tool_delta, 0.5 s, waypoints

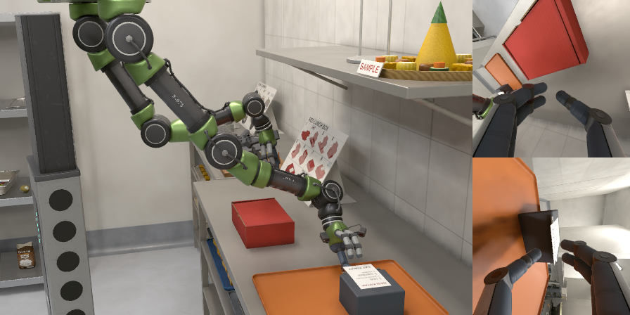R 287 630 1243, 18 18 -97, 3 -98 -17, 30, tips 0 -24 146, 12 23 147, -12 23 146. L 117 523 1724, 17 84 -52, 41 42 81, 14, tips 0 16 145, 12 -15 146, -12 -15 147. Base. Camera 1571, -1 27 96, 100 3 0

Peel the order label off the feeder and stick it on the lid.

R500505527500500500501t500500500i500500500m500500500 L500500500500500500501t500500500i500499500m500500499 B500500500
